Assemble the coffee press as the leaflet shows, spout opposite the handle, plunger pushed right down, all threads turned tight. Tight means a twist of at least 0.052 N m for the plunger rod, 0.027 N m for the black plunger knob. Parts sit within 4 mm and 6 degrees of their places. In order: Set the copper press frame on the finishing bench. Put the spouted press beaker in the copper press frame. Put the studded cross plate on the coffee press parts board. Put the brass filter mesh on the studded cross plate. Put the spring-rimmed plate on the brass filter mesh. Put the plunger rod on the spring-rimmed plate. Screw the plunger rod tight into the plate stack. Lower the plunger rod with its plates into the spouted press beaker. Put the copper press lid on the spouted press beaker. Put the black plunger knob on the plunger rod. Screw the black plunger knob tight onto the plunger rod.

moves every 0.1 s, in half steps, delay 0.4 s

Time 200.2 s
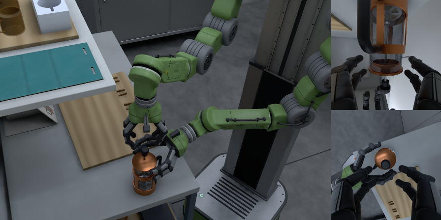C544 R489706440497600497401496484067t518458647i518542647m482537646r482463647e529674502 L490730435419522446555500417111t519563647i518436647m482440647r482560647e618713482

R509476506490468513500m500501500r500499500 L557486535
R512476506490468513500 L557484535
R509478506491466514500e512508519 L555482536
R509478506491466514500e510508520 L553484537
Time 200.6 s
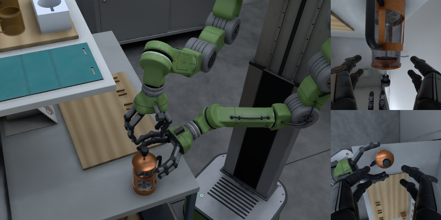C544 R491700441488599488409484461069t518457647i518543647m482542647r482458647e533676506 L497728440419523446555500417111t519563646i518437647m482437647r482563647e624714483

R508478507490468513500e508510517 L546486531
R506480505491470512500e506512515 L537490525
R505484504494476509500e503506510 L522492516
R505490504495484506500e503504508 L509498506
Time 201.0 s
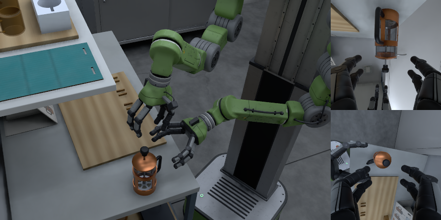C544 R493695441482595475426471439069t518457647i518543647m482543647r482457647e536679510 L510724448419523446555500417111t519563646i518437647m482437647r482563647e636713484

R504494502e501504504
R501496502498498501500e500500500 L501500502
R501498502e499498498
Re500500500
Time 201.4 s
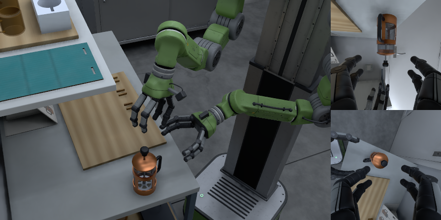C544 R493692442481593468438464431069t518457647i518543647m482543647r482457647e537681513 L514723451419522446555500417111t519563646i518437647m482437647r482563647e642713484

hold
hold
hold
hold
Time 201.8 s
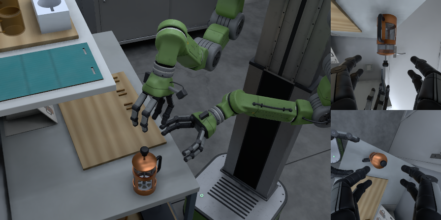C544 R493692442481593468439463430069t518457647i518543647m482543647r482457647e537681514 L514723451419522446555500417111t519563646i518437647m482437647r482563647e642713484

hold
hold
hold
hold
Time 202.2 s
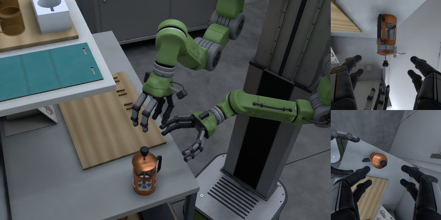C544 R493691442481593468439463430069t518457647i518543647m482543647r482457647e537681514 L514723451419522446555500417111t519563646i518437647m482437647r482563647e642713484

hold
hold
hold
hold
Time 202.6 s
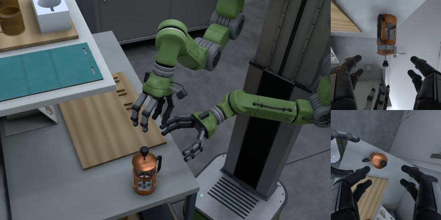C544 R493691442481593468439463430069t518457647i518543647m482543647r482457647e537681514 L514723451419522446555500417111t519563646i518437647m482437647r482563647e642713484

done
